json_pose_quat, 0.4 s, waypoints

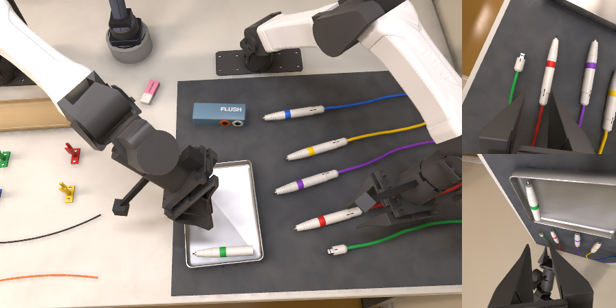R 463 184 98, 28 70 -66, -90 -4 -43, 30. L 455 448 58, 9 -39 -92, -97 -24 1, 38. Camera 672 244 758, -44 -2 -90, 3 100 -4
{"right": {"position": [0.463, 0.184, 0.098], "rotation": [0.395, -0.712, 0.567, 0.119], "gripper": 0.030}, "left": {"position": [0.455, 0.448, 0.058], "rotation": [0.129, 0.773, -0.601, 0.158], "gripper": 0.038}}

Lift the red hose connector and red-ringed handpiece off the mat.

{"right": {"position": [0.445, 0.177, 0.119], "rotation": [0.393, -0.713, 0.569, 0.117]}, "left": {"position": [0.428, 0.458, 0.052], "rotation": [0.140, 0.786, -0.583, 0.151]}}
